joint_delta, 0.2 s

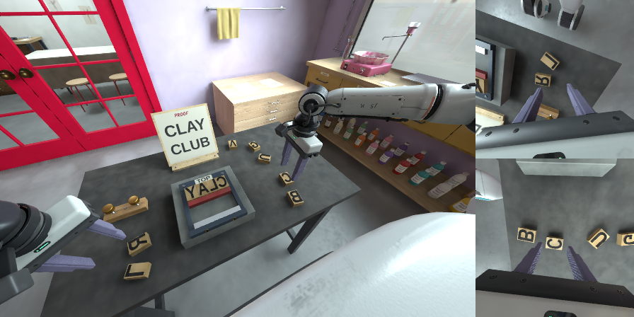R joints 110 71 -119 109 -87 79 -46, 414 -368 63, 0 1 -100, 99 -13 0, 64. L joints 55 52 -52 130 -107 102 -86, 384 198 86, 15 -8 -98, -45 88 -14, 63. Torso joints 363. Base. Camera 144 -35 495, 65 -30 -70, -42 -91 0

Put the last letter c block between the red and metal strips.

R499499499500498499502501 L570483412491539497351500 B500500500
